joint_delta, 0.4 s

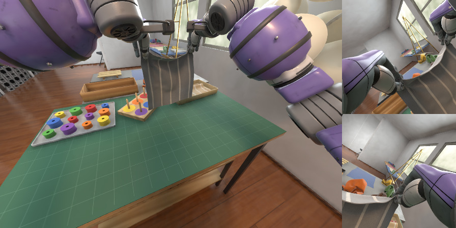R joints 123 25 -51 82 -145 67 -144, 750 -81 291, 56 10 -82, 81 15 57, 0, tips 15 42 124, 22 50 126, 4 46 125, -12 47 122. L joints 144 35 -81 108 39 -86 75, 647 84 290, 57 5 -82, -82 -7 -57, 0, tips 14 -40 124, 22 -48 125, 4 -48 126, -12 -47 122. Torso joints 246. Base. Head 0 37. Camera 219 -1 362, 80 0 -60, 0 -100 0

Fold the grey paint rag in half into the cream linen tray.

R501500500504499503502500t505535480i496477489m501490494r500501500 L501502501504501498501501t506464480i496521488m501513492r500499500 B598448489 E501500
